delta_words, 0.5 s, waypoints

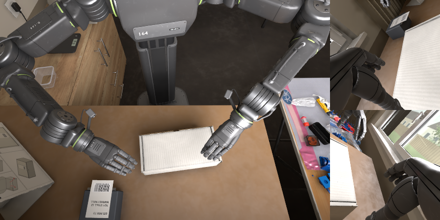R -147 539 110, 36 92 -18, 81 -40 -42, 74, tips 12 -4 104, 18 83 105, 3 83 106, -11 83 102, -23 83 88. L 141 569 163, -13 99 -11, 72 17 67, 81, tips 13 9 103, 17 -87 105, 4 -88 106, -10 -87 102, -23 -84 88. Base. Camera 1560, -3 89 46, 100 3 0

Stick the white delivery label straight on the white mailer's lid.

R right 0 close 15t500494499i495506499m502454461r502451466l506451486 Lt500500501i500500500m500500500r500500500l500498499 B500500500
